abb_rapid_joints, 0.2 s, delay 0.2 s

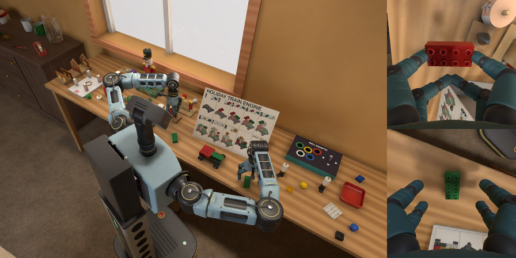R joints 99 62 -98 112 -87 88 104, 443 -252 81, 0 0 -100, -58 81 -1, 78, tips 18 -47 131, 19 47 131, -19 47 131, -19 -47 131. L joints 121 71 -112 117 -79 93 74, 412 302 136, 0 2 -100, 86 51 1, 56, tips 19 33 130, 19 -39 131, -19 -5 124, -19 5 124. Torso joints 563. Base. Camera -254 -585 1163, 47 50 -73, 75 -66 3
T_ROB_R: MoveAbsJ [98.9,62.2,-98.3,112.2,-86.7,88.0,104.1], vmax, fine, tool0;
T_ROB_R: g_MoveTo 77.9;
T_ROB_R: Set_thumb [18.3,-47.1,131.5];
T_ROB_R: Set_index [18.6,47.0,131.2];
T_ROB_R: Set_middle [-18.6,46.9,131.1];
T_ROB_R: Set_ring [-18.6,-46.6,131.3];
T_ROB_L: MoveAbsJ [121.0,71.5,-112.3,117.1,-79.2,93.0,74.3], vmax, fine, tool0;
T_ROB_L: g_MoveTo 56.1;
T_ROB_L: Set_thumb [18.6,33.3,130.3];
T_ROB_L: Set_index [18.6,-39.0,131.3];
T_ROB_L: Set_middle [-18.6,-4.9,123.9];
T_ROB_L: Set_ring [-18.6,5.1,124.1];
Set_torso [563.3];
Set_base [0.0,0.0,0.0];

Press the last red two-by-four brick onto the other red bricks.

T_ROB_R: MoveAbsJ [98.9,62.2,-98.3,112.3,-86.6,88.0,104.0], vmax, fine, tool0;
T_ROB_R: g_MoveTo 77.6;
T_ROB_R: Set_thumb [18.2,-46.9,131.5];
T_ROB_R: Set_index [18.6,46.6,131.2];
T_ROB_R: Set_middle [-18.6,46.6,131.3];
T_ROB_R: Set_ring [-18.6,-46.4,131.2];
T_ROB_L: MoveAbsJ [118.6,47.8,-109.5,115.8,-72.4,84.4,87.3], vmax, fine, tool0;
T_ROB_L: g_MoveTo 41.7;
T_ROB_L: Set_thumb [18.6,-4.0,115.5];
T_ROB_L: Set_index [18.6,17.0,105.3];
T_ROB_L: Set_middle [-18.6,16.0,109.9];
T_ROB_L: Set_ring [-18.6,-15.9,110.1];
Set_base [0.0,0.1,0.0];
